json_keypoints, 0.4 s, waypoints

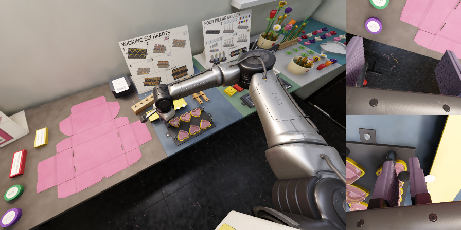R 491 -203 853, 0 0 -100, 99 12 0, 17. L 621 408 1044, 0 0 -100, 0 -100 0, 94. Camera 215 -42 1398, 42 -32 -85, -61 -79 0
{"right": {"points": [491.0, -203.2, 972.5, 472.8, -205.0, 852.5, 509.6, -200.7, 852.6]}, "left": {"points": [620.6, 407.6, 1163.9, 620.8, 350.6, 1044.0, 620.7, 464.6, 1043.9]}}

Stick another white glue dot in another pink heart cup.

{"right": {"points": [405.2, -225.1, 971.1, 388.1, -226.9, 851.0, 423.8, -223.4, 851.2]}, "left": {"points": [620.1, 407.3, 1163.1, 620.1, 350.3, 1043.1, 620.0, 464.3, 1043.1]}}
